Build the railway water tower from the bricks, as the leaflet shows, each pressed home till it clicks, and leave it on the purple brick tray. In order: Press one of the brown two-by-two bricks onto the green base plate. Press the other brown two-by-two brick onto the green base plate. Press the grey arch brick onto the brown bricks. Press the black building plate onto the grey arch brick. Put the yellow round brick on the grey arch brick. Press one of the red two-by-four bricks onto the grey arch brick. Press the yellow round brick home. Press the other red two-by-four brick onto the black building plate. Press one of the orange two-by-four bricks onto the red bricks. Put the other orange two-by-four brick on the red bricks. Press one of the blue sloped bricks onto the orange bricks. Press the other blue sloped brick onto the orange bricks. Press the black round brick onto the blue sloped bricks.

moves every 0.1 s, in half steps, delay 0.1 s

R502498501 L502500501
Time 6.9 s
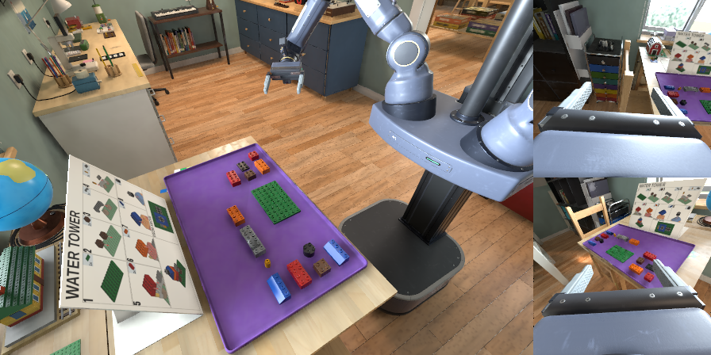C543 R504601468479533408403505524110e554517502 L605579280418536455452500588110e664492346

B502497500
B506488501
B512475502
B519463503
B523455503
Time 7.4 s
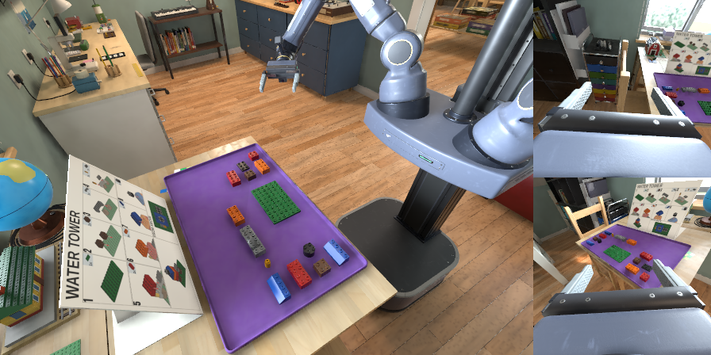C543 R498601472479533408403505524110e550516505 L600580284418536455451500587110e659492349

R498502501 L498498501 B526449503
B528444504
B529444504
B529445504
B525451503
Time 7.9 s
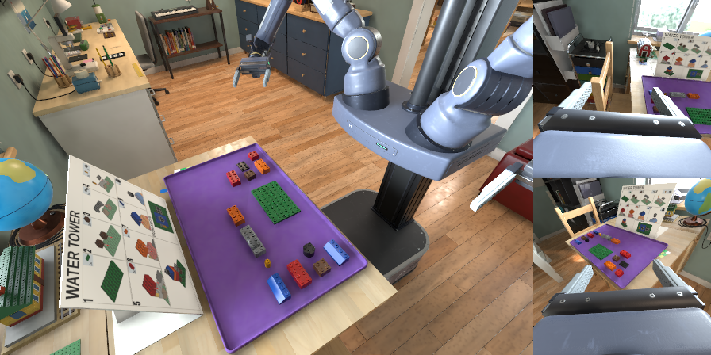C543 R471601489480533408403505523110e523516522 L576579302419536454450500587110e635492367

B521459503
B516469502
B509481501
hold
hold
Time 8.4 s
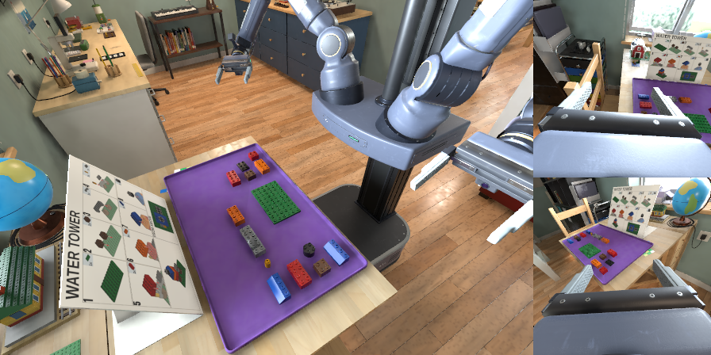C543 R455601498481533407403505522110e505516533 L561579312419536453449500586110e618492379

hold
hold
hold
hold
hold
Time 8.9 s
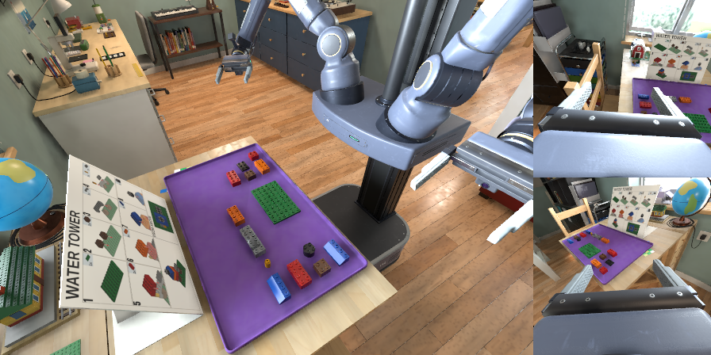C543 R455601498481533407403505522110e505517533 L561579312419536453450500586110e618492380

R495514480504502493460 L489520495508500500460
R488528460508502486460 L473544491515500498460
R483530438512504478460 L459568491522498495460
R483524425517506474500 L450584495527498493500
R485518417519506474460 L446590500528500489460
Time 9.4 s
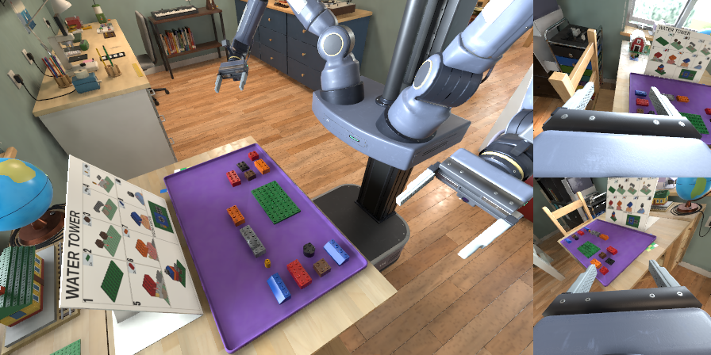C543 R452607488484541410404516525089e502517530 L554590310421543457449490585094e615495371

R489518416519508474466 L444590508525500484460
R495520416521510475500 L444592516524502481500
R499522419523510477500 L448588524520502478500
R505524417525512478500 L449590530517502475500
R510528416526514480500 L447590536515504473500
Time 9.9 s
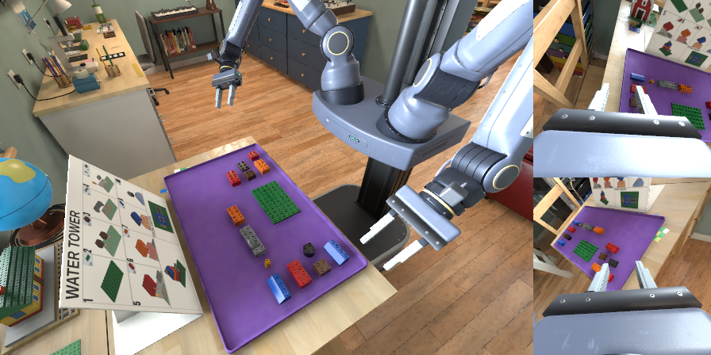C543 R450612466489560421412531536047e500512518 L540614313429563469447480583047e605504354

R514532417527514482500 L450588539512504470500
R519534420526514486500 L457580538506504469500
R523538421528518489500 L458574543502506468500
R526540424527520491500 L461566539498508468500
R532544426528520497500 L467556533493506471500
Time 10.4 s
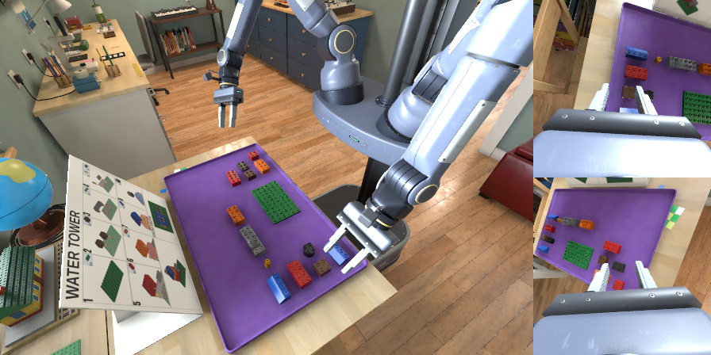C543 R454622444488579440424532557047e498509502 L527637323448582478447489584047e582513348

R535548431527520501500 L475544524492504477500e378522561
R539550432526522505500 L486524513493504488500
R542552437524524511500
R542552443521524516500e466544456
R542552449518524519500e454560461
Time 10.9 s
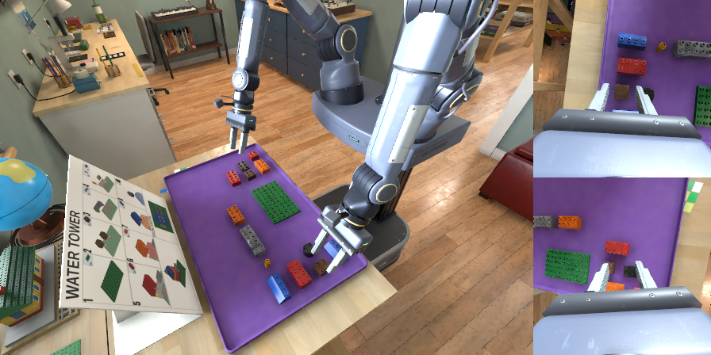C543 R464636426475590463436514576047e496512480 L522645327458588475449500586047e560518357

R534542457511520520500e462558455
R530532464506516518500e476550450
R517518482
R507506496501504504500 L501498502
hold
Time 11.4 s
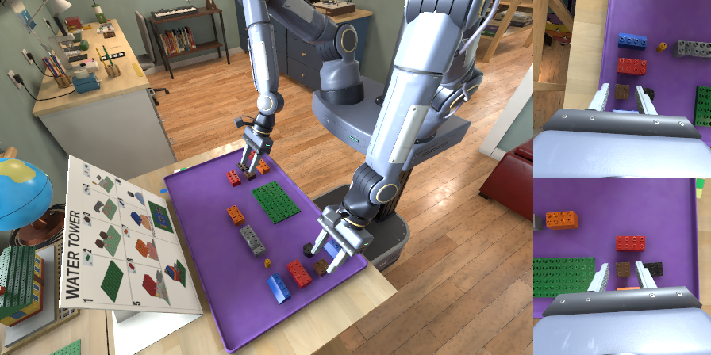C543 R471644417460588474447500585047e489524469 L522645327458587475449500586047e560517357

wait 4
R501498502 L501498502
hold
L501498502
hold
hold
R501516502
R502532501500502500500
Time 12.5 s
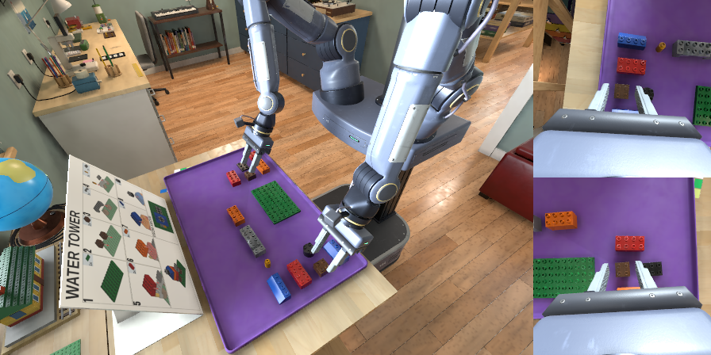C543 R471644417459588475447500585047e489524469 L522644328458587475449500586047e560517358

R502538501
R502532501
R501522502
R501512502
R502504501
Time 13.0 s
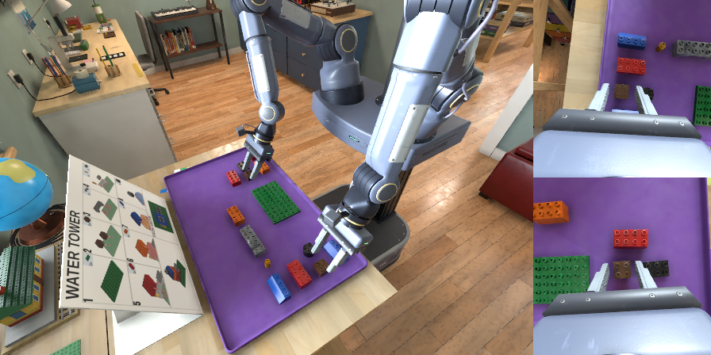C543 R471653417459588475448500585047e484532467 L522645328458587475449500586047e560517358

hold
hold
R499500502500500500472
hold
R501500502
hold
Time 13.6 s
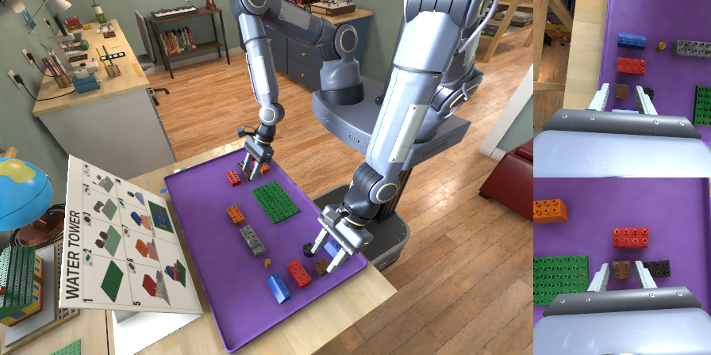C543 R471654417459588475448500585045e484533467 L522645328458587475449500586047e560517358

hold
hold
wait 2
R506478493
R515458483
R531452461500502500500
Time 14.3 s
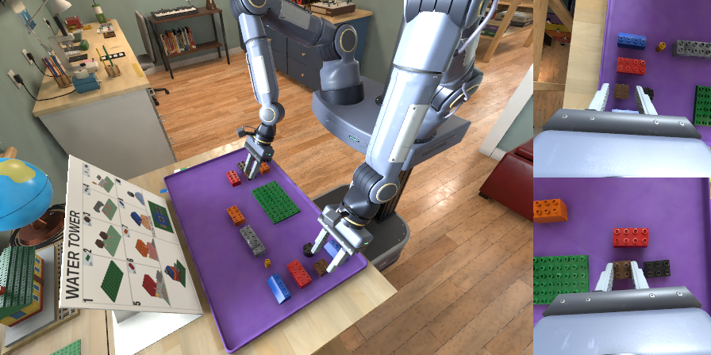C543 R472652417459588475448500585030e485532467 L522645328458587475449500586047e560517358

R547462438500504500500
R558474422
R563484417500504500500
R560498421500504500500
R551512433499504502500
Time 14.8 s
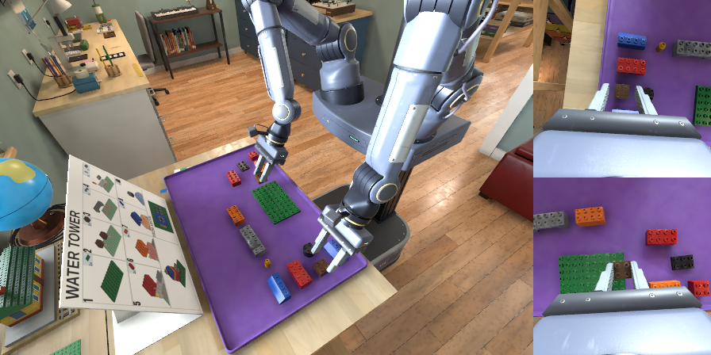C543 R484644400458588476450500587030e494526454 L522645328458587475449500586047e559517358

R534526457
R515532483
R503522497
hold
hold
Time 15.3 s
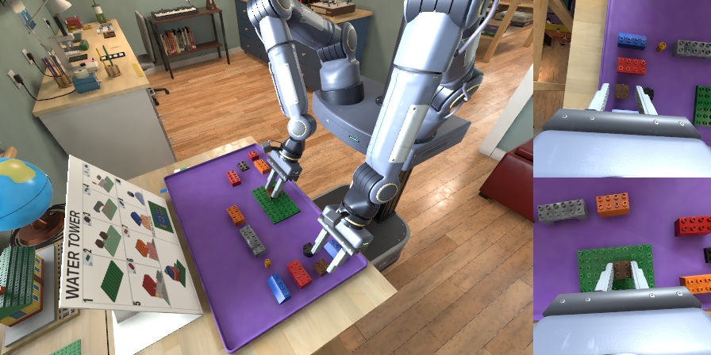C543 R491649390457588477452499588030e498533443 L522645328458587475449500586047e559517358

hold
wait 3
R499502504501500498500
R499504504
R499506502
R499506502
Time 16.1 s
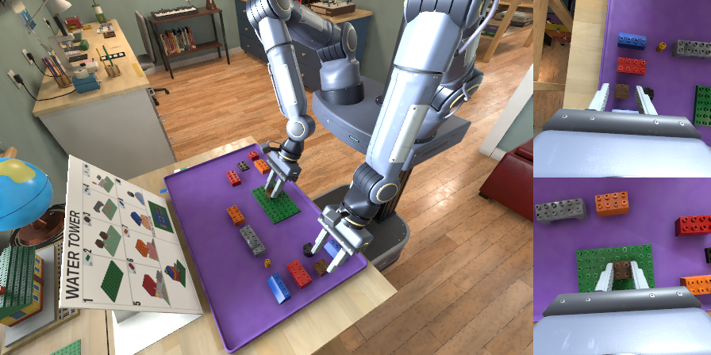C543 R491650390458588477452500588030e497533444 L522645328458587475449500586047e560517358

R501508502
R501510502
R501514502501500498500
R501518502
R501518502
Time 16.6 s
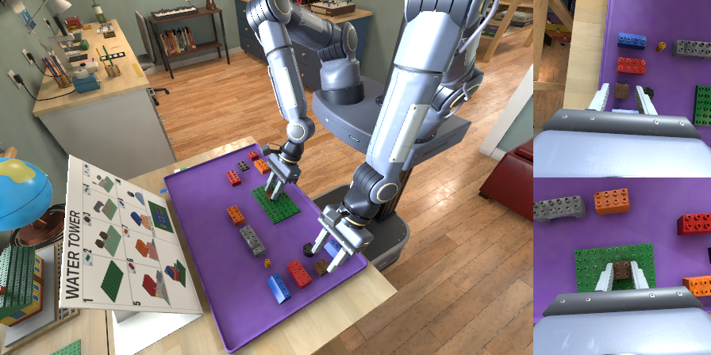C543 R491652390458588477452500588030e497535443 L522644328458587475449500586047e559517358

hold
hold
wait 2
R501508502 L499516502
R501504502 L498532501e464530505
R501504502500500500500 L498536501e459534506
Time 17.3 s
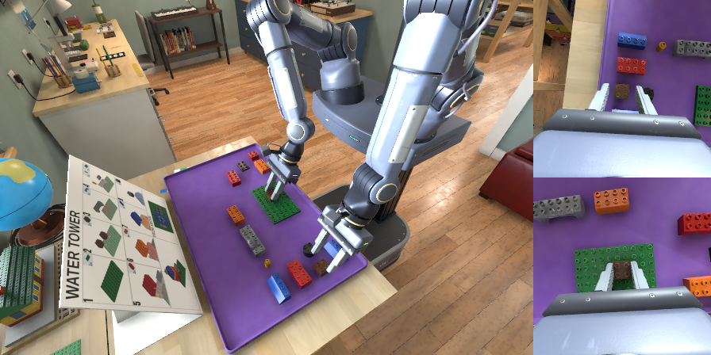C543 R491652390458588477452500588030e497535443 L522646328458587475449500586047e558519357

L499530502
L501522502
L502512501
hold
L502500501
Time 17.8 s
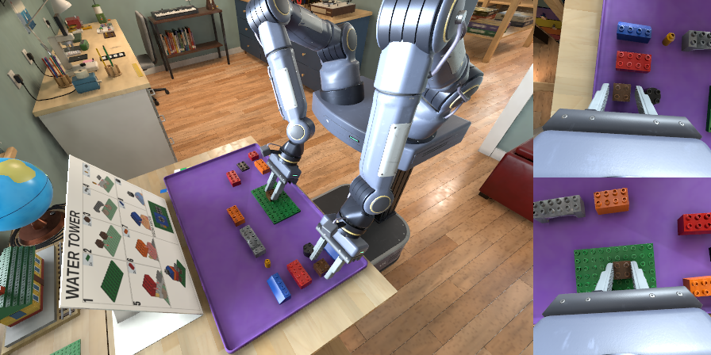C543 R491652390458588477452500588030e497535443 L522653328458587475449500586047e551525358

R501502502500500500514 L501500502501500498472
hold
hold
hold
hold
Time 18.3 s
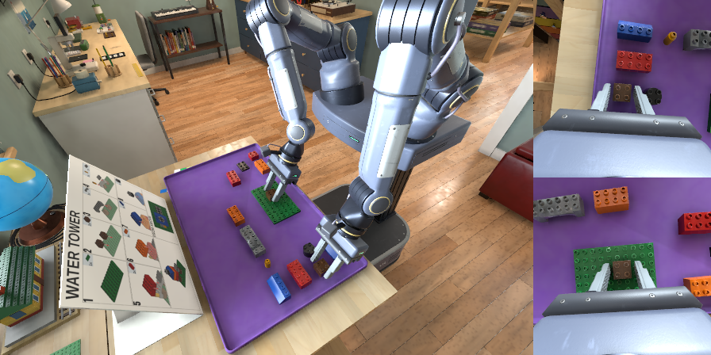C543 R491653390458588477452500588044e497536443 L522654327459588476449500586035e551525357

hold
hold
R499498502
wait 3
R501476504500498500500 L499474504
R498456508500492500503 L495448511
R492458514498480499500 L486432536499502502500
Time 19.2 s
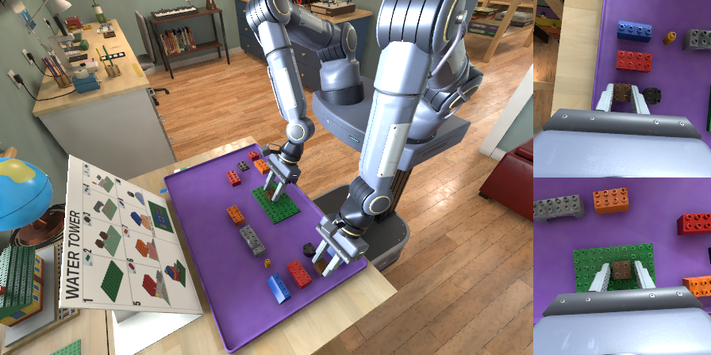C543 R491651390458588477452500587044e497534444 L522652328459588476449500586030e552524358

R485474525500468500500 L473432561e499444574
R480486530500462500500 L462448583498502499500e470458604
R480492530500460500500 L456468596e454476620
R482494530501460498500 L455484602500502500500e447494631
R481494532500460500500 L455496602500502500500e450508634
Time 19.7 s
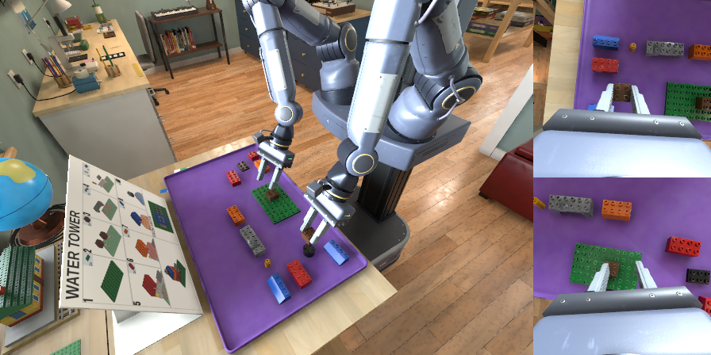C543 R487644396466588466429500571047e494527455 L514638344458588476450500587030e550512379

R481496532500460500500 L454508604e451522638
R484498531500462500500 L457518598500502500500e459536632
R481498532500460500500 L460532591e462552629
R483500533500460500500 L466542576e468562612
R481498532500460500500 L479544548e471560577
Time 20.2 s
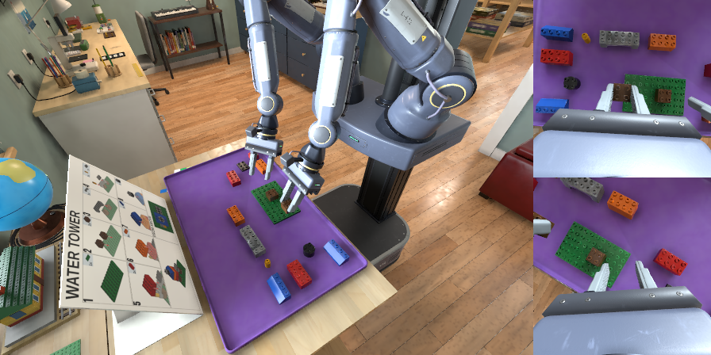C543 R482644404480588457409500541047e489524468 L502641370458588477451500587030e538518414

R484498531500460500500 L492540521e476548537
R484498531500460500500 L501524504e484528512
R483500533501460498500 L502510501e494512500
R483500533500460500500 Le499500496
R483500533500460500500
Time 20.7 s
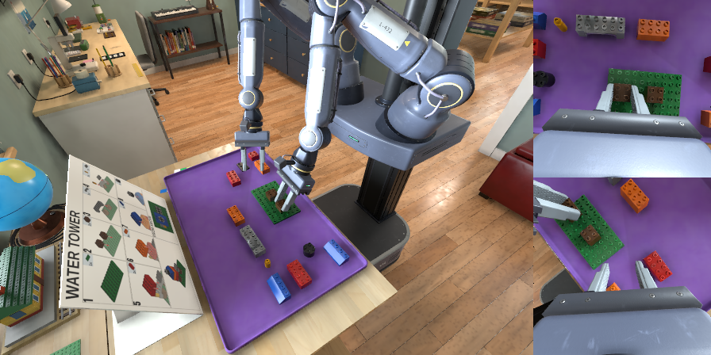C543 R477644412498588453400500505047e488523476 L499649376458588477452500587030e534529425

R483502533500460500500
R483502533500462500500
R483502535500460500500
R483500535500462500500
R483502535500462500500
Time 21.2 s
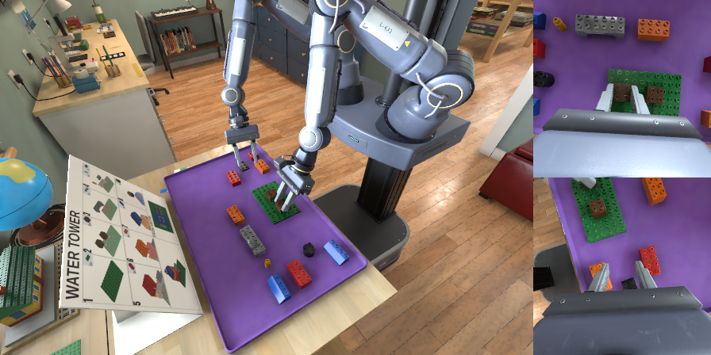C543 R472644421515588455405500469047e485525481 L499649376458588477452500587030e534529425

R486502531500464500500
R491500520500476500500
hold
hold
hold
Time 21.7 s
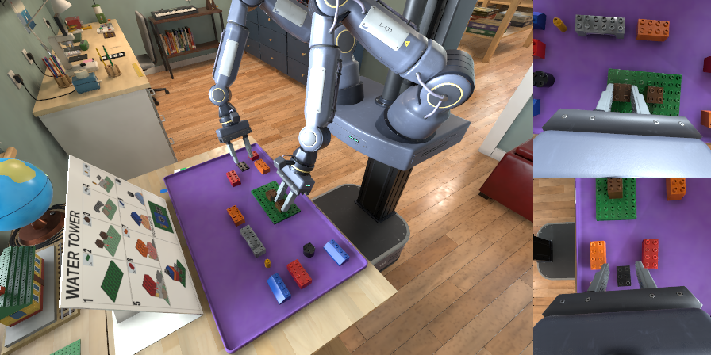C543 R468645428525588460416500446047e483528483 L499649376458588477452500587030e534529425

hold
hold
R505498495 L503498497
hold
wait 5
L501502502
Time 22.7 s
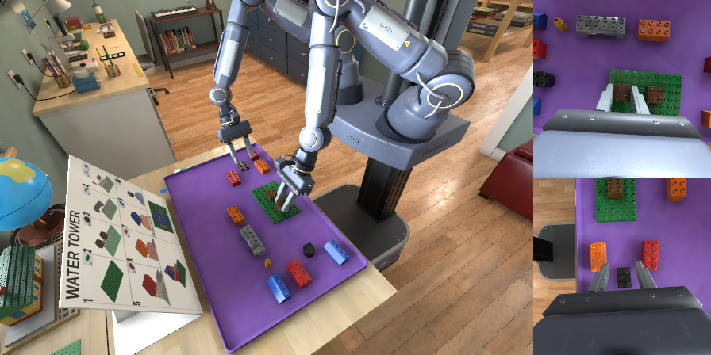C543 R468645427525588460415500447047e483527483 L499649376458588477452500587030e534528424

L501506504
L501508504
L502506501
L502506499
L502510499
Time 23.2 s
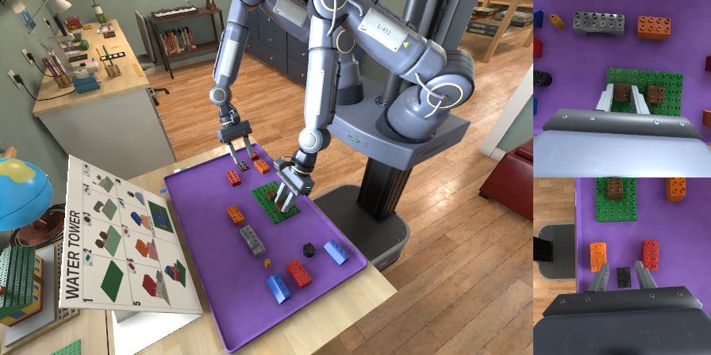C543 R468645427525588460415500447047e483527483 L499651376458588477452500588030e533530426

L502514501501500498500
L502518501
hold
L502514501
hold
hold
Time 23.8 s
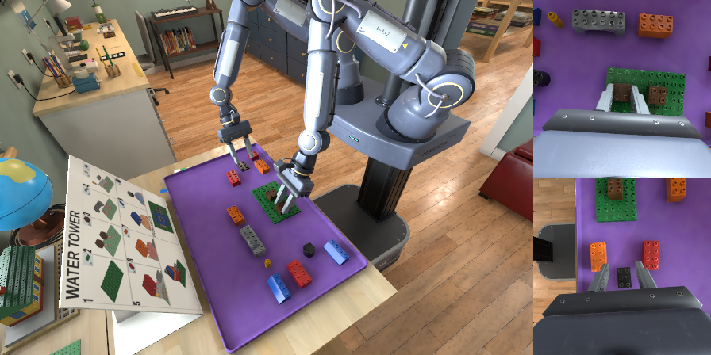C543 R468645427525588460415500447047e483528482 L499652376458588477451500587030e532532425

hold
L502508501
L504504501500500500514e497510510
Le497510510
R502498501 L504502501
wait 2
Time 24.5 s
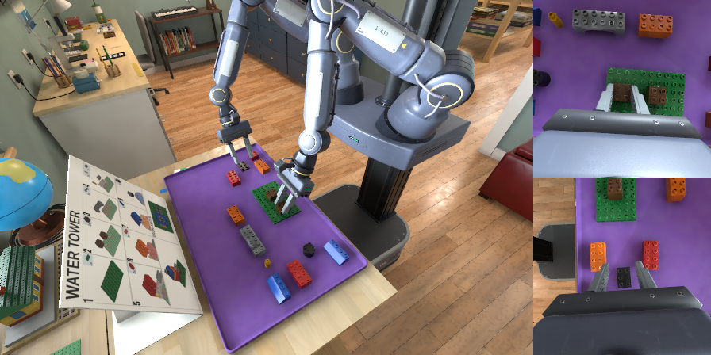C543 R468645427525588460415500447047e483528482 L499652376458588477451500587030e532532427

hold
hold
hold
L501474498
L494452490500500500540
L474444466499500502540
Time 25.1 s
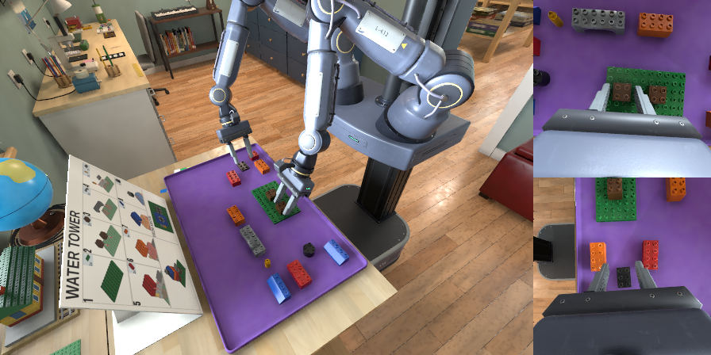C543 R468645427525588460415500447047e483527483 L499651376458588477451500587044e533531426

L452452438499498504540
L438466420499496504540
L434478412497496503540
L438492415497496503536
L444504423499496504500
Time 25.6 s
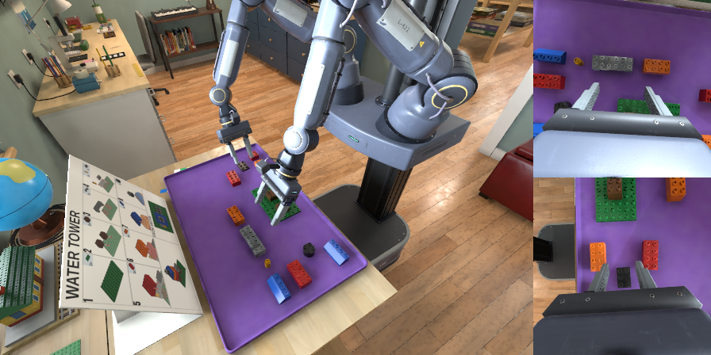C543 R468645427525588460415500447047e483528483 L486641361457587475450500586088e536520403

L462518447499498504500
L480526474
L493520494
hold
hold
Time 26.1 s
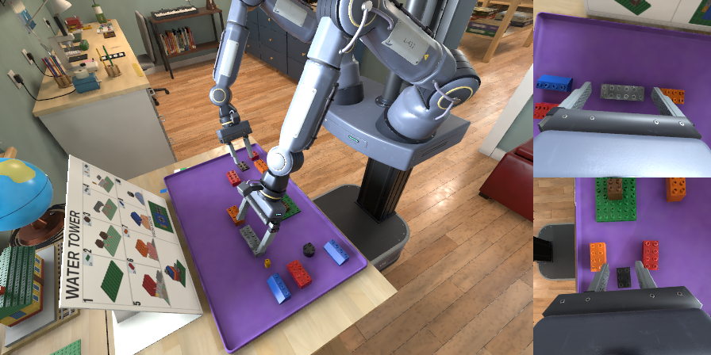C543 R468645427525588460415500447047e483527483 L477645348456586473448500586110e534526388

L502498501
hold
hold
L501514502
L501530504
L501536504
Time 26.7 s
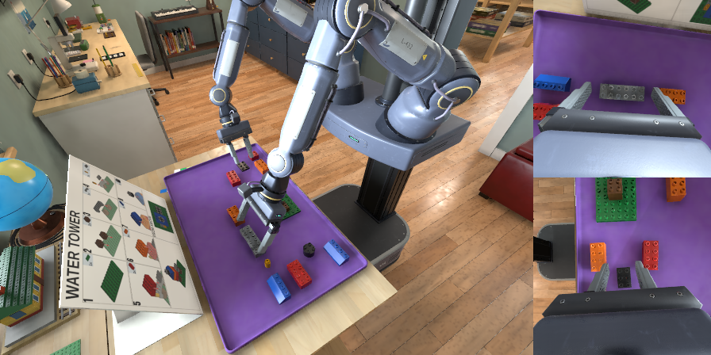C543 R468645427525588460415500447047e483527483 L477647349456586473448500586110e533527389

L501532502
L502522501
L502512501
L502504501
hold
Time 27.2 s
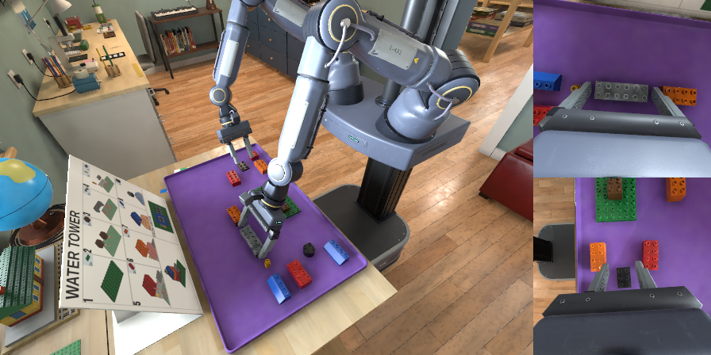C543 R468645427525588460415500447047e483527483 L477653349456586473448500586110e529534394

hold
L502500499500498500474
hold
L502500501
hold
hold
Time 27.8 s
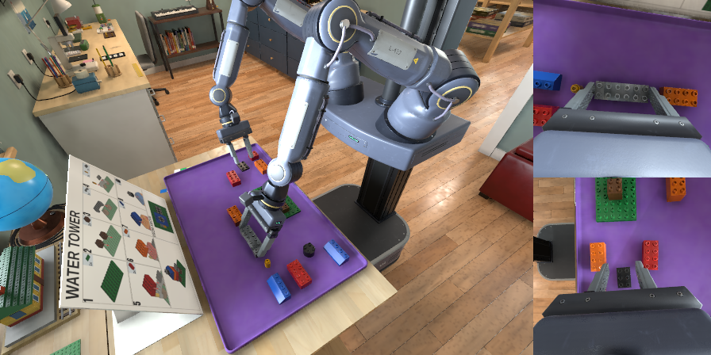C543 R468645427525588460415500447047e483527483 L477653349456586473448500585095e528535394

hold
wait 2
L503478503
L508456510500502500500
L519442532
L533444556500502500500
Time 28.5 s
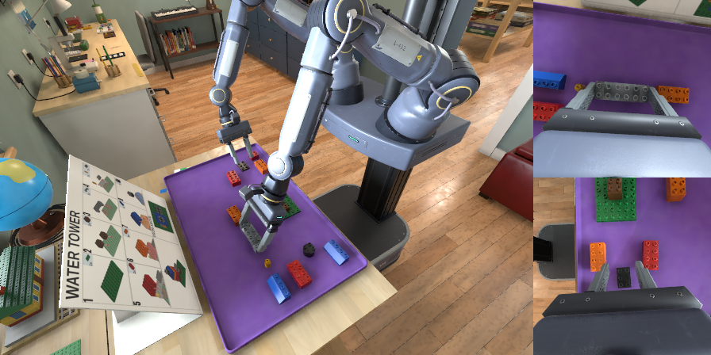C543 R468645427525588460415500447047e483527483 L477648350456586473448500585094e531531393

L542454575500502500500
L546466583500502500500
L549480587500504500500
L549492587
L546506583500502500500
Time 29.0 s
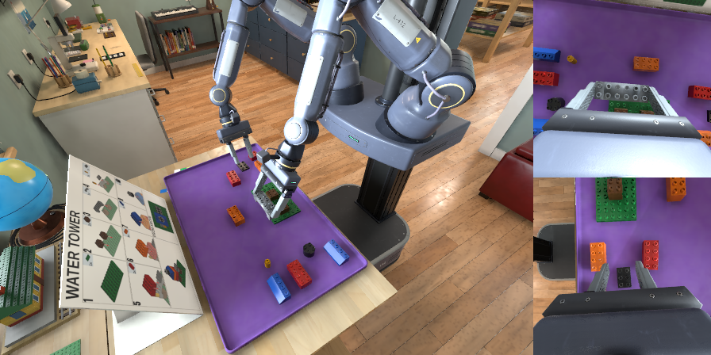C543 R468645427525588460415500447047e483527483 L489638371455585474451500587094e537520415

L540518568500502500500
L526528542e498540572
L512530518e488544546
L503520503e489528518
L502508499e496510501
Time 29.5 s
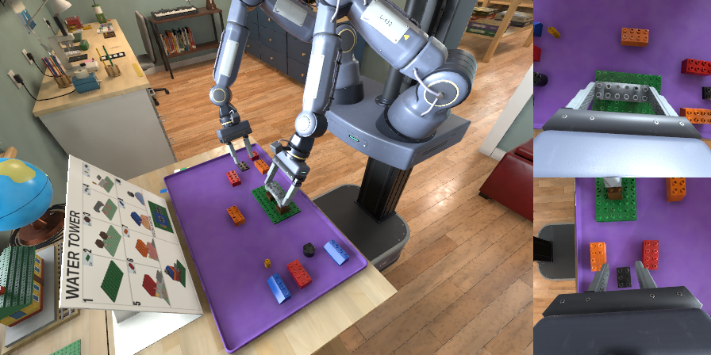C543 R468645427525588460415500447047e483527482 L495644384455586475451500587094e539527437

Le499502498
hold
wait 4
L500502500
L500504500
L502506499
